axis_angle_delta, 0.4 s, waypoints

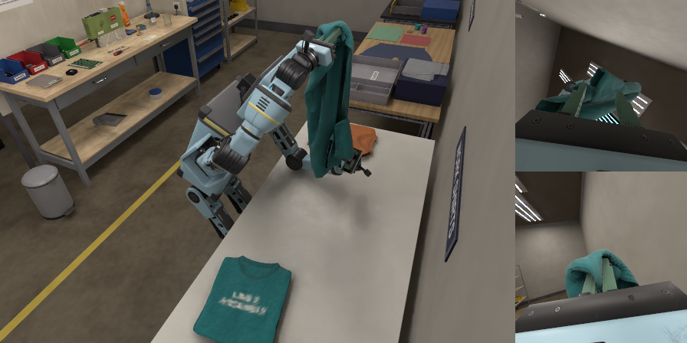R 476 -74 1641, 32 88 34, 94 -34 1, 6. L 565 43 1096, 3 -74 67, 17 67 72, 53. Base. Camera 762 -1165 2013, -36 68 -64, 90 44 -3

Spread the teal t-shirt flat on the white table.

right position: 0.0 0.0 0.0; rotation: 0.91 -0.26 -0.32 0.1; gripper: 0.7
left position: 0.2 0.0 0.4; rotation: -0.03 0.73 -0.68 17.5
base: 0.0 0.0 0.0
